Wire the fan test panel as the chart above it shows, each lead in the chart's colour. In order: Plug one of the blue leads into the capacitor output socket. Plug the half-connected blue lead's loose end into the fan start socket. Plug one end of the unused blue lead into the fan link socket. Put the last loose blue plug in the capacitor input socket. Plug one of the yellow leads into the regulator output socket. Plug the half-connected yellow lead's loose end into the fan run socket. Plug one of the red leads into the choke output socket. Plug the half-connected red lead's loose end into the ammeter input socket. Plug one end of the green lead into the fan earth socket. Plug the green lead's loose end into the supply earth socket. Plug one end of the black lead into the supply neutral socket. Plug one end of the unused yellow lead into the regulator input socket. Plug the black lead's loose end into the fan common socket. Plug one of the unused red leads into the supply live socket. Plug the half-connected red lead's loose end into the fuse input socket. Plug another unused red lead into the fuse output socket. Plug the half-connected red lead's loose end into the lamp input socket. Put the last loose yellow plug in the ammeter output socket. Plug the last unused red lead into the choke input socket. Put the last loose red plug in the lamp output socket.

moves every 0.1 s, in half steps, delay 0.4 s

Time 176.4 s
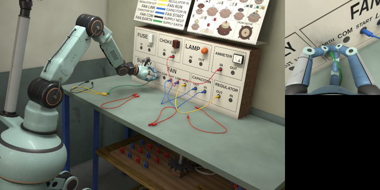C519 R528631719583528548513575435001t500490643i505499643m504510640e439552639

R503500508m486500500
Rt500495502m490500499
Rt500490503i504503501m493501500
R500502500t500488503m497501500
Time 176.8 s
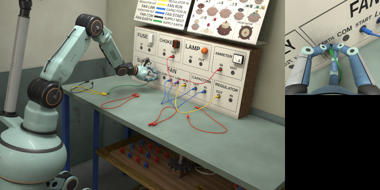C519 R527632719583529548512574434009t500485646i510504646m496510647e438552639

R493500497t500487503
R480492491505502504500t500488504m501500501
R465486481512506512500t500491503
R451484473529516527500t500501500m501500500
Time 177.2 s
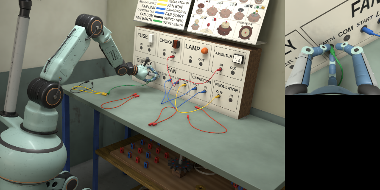C519 R527632719583529548512574434019t500486645i515509646m482510646e438552639

R445482467547528542500t500505499
R445484467557536549500t500506499
R449490472559540548500t500504499
R453492473561542549500
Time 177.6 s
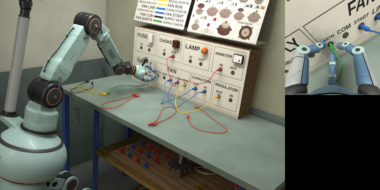C519 R522630717582530548508577437030t500473648i518511647m481511647e436549637

R457494473560542546500
R459494474561544544500
R462494478559544543500t500501500i499499500
R461496480557546542500t500506498i493496497m506497498
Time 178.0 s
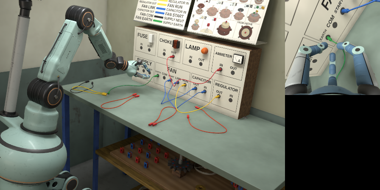C519 R511627710582540541468591475026t500478647i518511647m482510646e428542630

R464496479557550542500t500503500i498498500m502499500
R465496479558550541500t500506498i492495497m507496497
R465498479558550541500t500499501i501500501m499500501
R465498479556552540500i502501501
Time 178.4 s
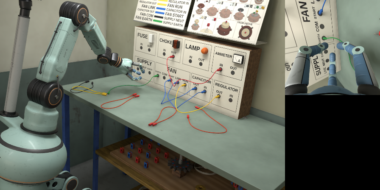C519 R501626705580549535441575530026t500479647i518511647m482510646e423537624

R466498482555554539500
R466498482553556538500
R469498481553558538500
R466498482553558538500
